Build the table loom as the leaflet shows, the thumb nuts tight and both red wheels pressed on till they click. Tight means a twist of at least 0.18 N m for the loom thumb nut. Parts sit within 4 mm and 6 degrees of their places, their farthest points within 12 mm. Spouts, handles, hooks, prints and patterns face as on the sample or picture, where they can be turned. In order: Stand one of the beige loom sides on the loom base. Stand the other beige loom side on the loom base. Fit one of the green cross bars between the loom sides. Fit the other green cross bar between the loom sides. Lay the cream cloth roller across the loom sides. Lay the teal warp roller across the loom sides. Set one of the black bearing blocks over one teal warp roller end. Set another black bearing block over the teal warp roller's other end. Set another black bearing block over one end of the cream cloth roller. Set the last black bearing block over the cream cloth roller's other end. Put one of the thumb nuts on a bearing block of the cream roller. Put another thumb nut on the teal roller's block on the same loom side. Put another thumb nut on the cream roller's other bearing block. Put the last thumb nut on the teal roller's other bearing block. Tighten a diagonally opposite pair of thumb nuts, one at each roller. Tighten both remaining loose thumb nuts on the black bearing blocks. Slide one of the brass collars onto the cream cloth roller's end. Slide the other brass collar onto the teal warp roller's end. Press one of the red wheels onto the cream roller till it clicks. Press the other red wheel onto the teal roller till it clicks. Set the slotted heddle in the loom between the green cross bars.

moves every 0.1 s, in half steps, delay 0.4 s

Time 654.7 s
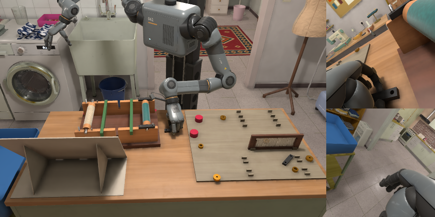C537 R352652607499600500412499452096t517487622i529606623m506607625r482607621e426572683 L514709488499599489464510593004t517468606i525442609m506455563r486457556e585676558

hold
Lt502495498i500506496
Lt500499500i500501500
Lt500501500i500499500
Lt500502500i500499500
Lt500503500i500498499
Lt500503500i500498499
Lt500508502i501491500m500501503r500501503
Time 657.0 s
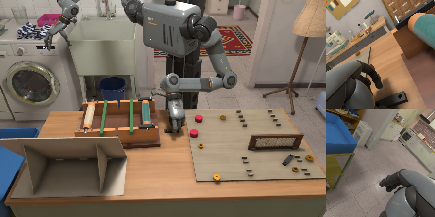C537 R352652607499600500412499452096t517487622i529606623m506607625r482607621e426572683 L516702488499600493470507595019t517479608i526431609m506456575r487460567e586675557

hold
hold
hold
L499506502501494498500
L495512505501488498500
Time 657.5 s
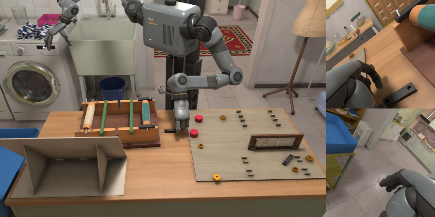C537 R352652607499600500412499452096t517487622i529606623m506607625r482607621e426572683 L521702488500600500484500599017t517476608i526431609m506456575r487460567e593671558

L495524503500488500500
L497532503500494500500e497502503
L500526502
L502514500
L500506500
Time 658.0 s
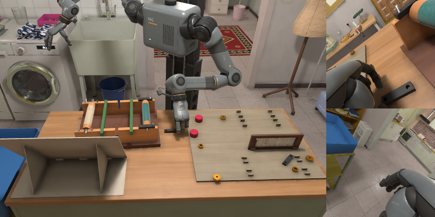C537 R352652607499600500412499452096t517487622i529606623m506607625r482607621e426572683 L520704489501600500478500598017t517476608i526431609m506456575r487460567e591672558

L500504500
hold
hold
Lt500496500i499504500
hold
hold
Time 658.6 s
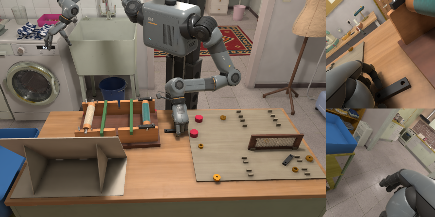C537 R352652607499600500412499452096t517487622i529606623m506607625r482607621e426572683 L520709489501600500476500597017t517477607i526431608m506456575r487460567e591673559

Lt500497500i499504500
Li499504501
hold
Lt500498501i500504501
Lt500497500i500505500
hold
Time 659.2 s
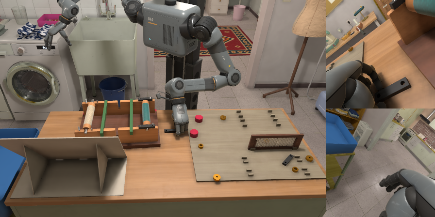C537 R352652607499600500412499452096t517487622i529606623m506607625r482607621e426572683 L520709489501600500476500597011t517473607i526435608m506456575r487460567e591673559

Lt500501500i500501500
Lt501498499i500503498m500500499r500500499
Lt501494497i499507496m500500497r500500497
Lt501490496i499509495
Lm500500497r500500497
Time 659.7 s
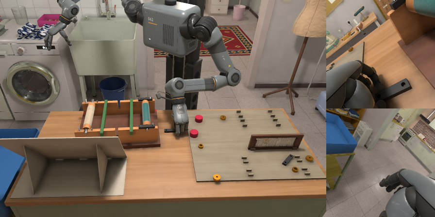C537 R352652607499600500412499452096t517487622i529606623m506607625r482607621e426572683 L520709489501600500476500597005t517470607i525441609m506456575r487460567e591673559

Lt501490497i499510496m500500497r500500497
Lm500500497r500500497
Lt502490497m500500497r500500497
Li499510495m500500497r500500497
hold
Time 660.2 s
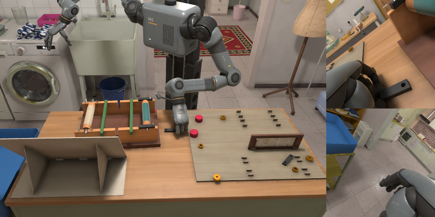C537 R352652607499600500412499452096t517487622i529606623m506607625r482607621e426572683 L520709489501600500476500597004t517469606i525442608m506456572r487460564e591673559

L500492500m500500497r500499498
L498470500
L489440497m500500497r500499498
L478412493500498500500
L460402487e445514435
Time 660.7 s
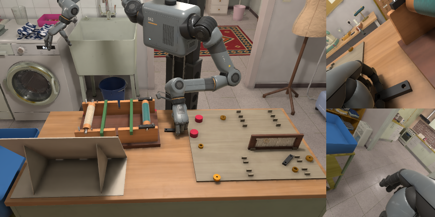C537 R352652607499600500412499452096t517487622i529606623m506607625r482607621e426572683 L520709489501600500476500597004t516469607i525442609m506456567r487460559e591673559

L440406482500498500500i499510494m500499499r500499499e424512418
L433422479e410512428
L436444481500498500500e378530481
L440458484e349540531
L434462483500498500500e346524534
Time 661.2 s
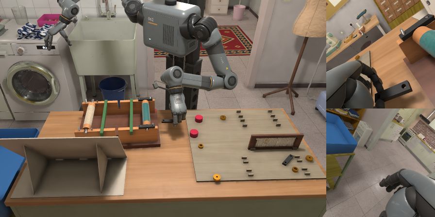C537 R352652607499600500412499452096t517487622i529606623m506607625r482607621e426572683 L515691488500600500475500597003t516469607i525442609m506456564r487459557e584675550

L418462477e356498509
L404462470498496499500e375478486
L397468468e398464470
L393474469498496500500
L393480469498496500500
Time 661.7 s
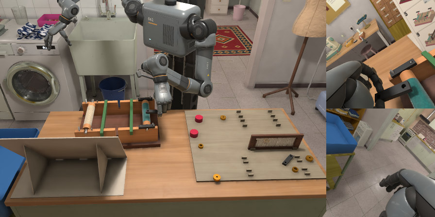C537 R352652607499600500412499452096t517487622i529606623m506607625r482607621e426572683 L497675482500600500474500596004t516469607i525442609m506455563r487458556e549681546

L393486467e436448458
L392494465497496503500e445444454
L392502465497496503500e450438455
L392510465499496502500e449432461
L397520468499496502500e449430469
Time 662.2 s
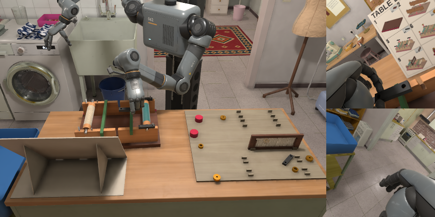C537 R352652607499600500412499452096t517487622i529606623m506607625r482607621e426572683 L469667474502600499470501595004t516469607i525442609m506455563r487458556e520671539

L408530471e453434479
L430538476499498502500e462446489
L459538483e482468492
L484532492t503491496r500499500e498490492
L499518494
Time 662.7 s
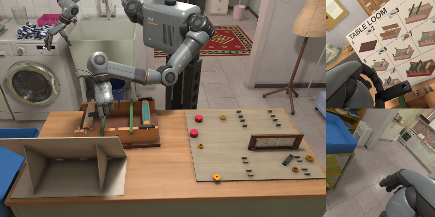C537 R352652607499600500412499452096t517487622i529606623m506607625r482607621e426572683 L439668465502600498467502594004t516469607i525442609m506455563r487458556e504653528

hold
hold
hold
L500506500496500499500
L502512500491502498500
